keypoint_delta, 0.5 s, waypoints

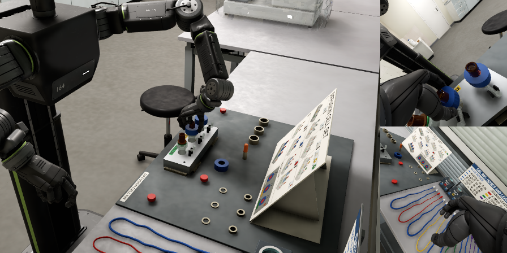R -274 577 597, 0 100 0, 99 0 -16, 42, tips 13 12 105, 20 66 105, 5 67 105, -8 33 55, -18 33 50. L 23 705 1093, 0 100 -1, 90 -1 -43, 40, tips 14 -11 105, 19 -64 105, 6 -64 105, -9 -36 47, -18 -35 43. Base. Camera 1602, 1 54 84, 100 -3 0

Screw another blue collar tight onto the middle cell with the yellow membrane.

R500500500496500501505500499t500501500i500500500m500500500r500500499l500500500 L502500500479500499520499509t501476495i499512498m500511497r500501501l500500500 B500500500
